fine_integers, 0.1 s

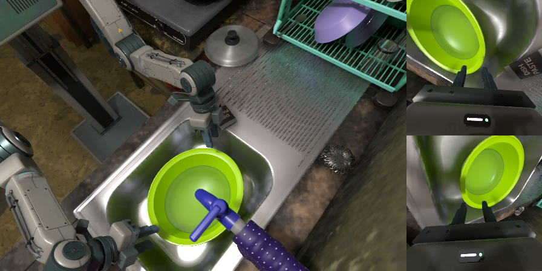R 813 -167 947, 19 52 -83, -20 85 48, 36. L 753 147 946, 33 -19 -92, -32 90 -31, 36. Camera 969 -55 1593, -34 27 -90, 74 66 -8
81297,-16658,94674,-2143,27875,7630,3608,75264,14741,94615,-5417,27681,-3741,3583

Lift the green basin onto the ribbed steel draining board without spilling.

81236,-16685,92106,-2135,27870,7626,3608,75274,14716,92069,-5417,27681,-3735,3583
